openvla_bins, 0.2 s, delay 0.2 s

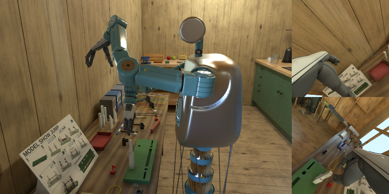R -79 171 1103, -1 96 29, -19 28 -94, 13, tips 15 27 124, 16 67 125, 7 43 73. L -232 -166 1134, 1 95 30, 99 3 -14, 96, tips 15 12 123, 21 -106 124, 4 -106 125. Base. Camera 725, -1 -95 -30

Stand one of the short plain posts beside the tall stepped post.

108 119 165 128 158 137 34 128 128 128 128 128 128 128 128 128 128 128 128 128 128 128 255 128 128 128 128 128 128 128 128 128 128 128 128
